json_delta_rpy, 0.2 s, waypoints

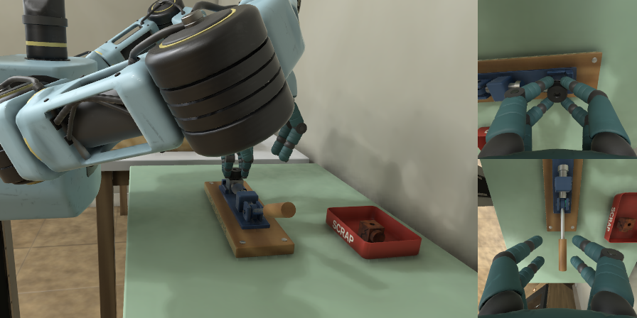R 380 -161 1036, 0 0 -100, 100 0 0, 43, tips 19 -29 131, 19 30 131, -19 29 131, -19 -29 131. L 394 51 937, 0 0 -100, 8 100 0, 9, tips 18 12 131, 19 -13 131, -19 -13 131, -19 13 131. Base. Camera 192 -729 1186, 25 93 -27, 97 -24 6

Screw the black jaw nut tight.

{"right": {"position": {"x": -0.1, "y": 0.0, "z": 0.0}, "thumb": {"thumb_x": 0.0, "thumb_y": 0.1, "thumb_z": 0.0}, "index": {"index_x": 0.0, "index_y": -0.1, "index_z": 0.1}, "middle": {"middle_x": 0.0, "middle_y": 0.4, "middle_z": 0.1}, "ring": {"ring_x": 0.0, "ring_y": 0.2, "ring_z": 0.2}}, "left": {"position": {"x": 0.0, "y": -0.1, "z": -0.3}, "rotation": {"roll": 0.0, "pitch": 0.1, "yaw": -3.6}, "grip": 0.00, "thumb": {"thumb_x": 0.0, "thumb_y": -5.8, "thumb_z": 0.0}, "index": {"index_x": 0.0, "index_y": 4.9, "index_z": 0.0}, "middle": {"middle_x": 0.0, "middle_y": 3.7, "middle_z": -0.1}, "ring": {"ring_x": 0.0, "ring_y": -4.9, "ring_z": 0.0}}, "base": {"forward": -0.2, "left": 0.0, "turn_left": 0.0}}
